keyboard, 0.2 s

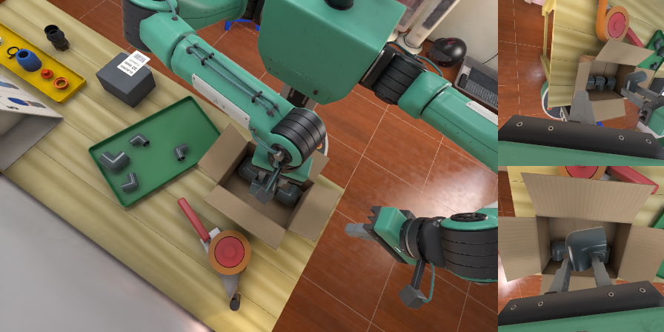R 122 585 204, 0 100 1, -95 0 31, 35. L 276 534 80, -35 91 23, -77 -42 49, 0. Base. Camera 767, 11 92 36, 99 -12 0

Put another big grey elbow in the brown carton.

R> d25 f12 s16 e8 x10
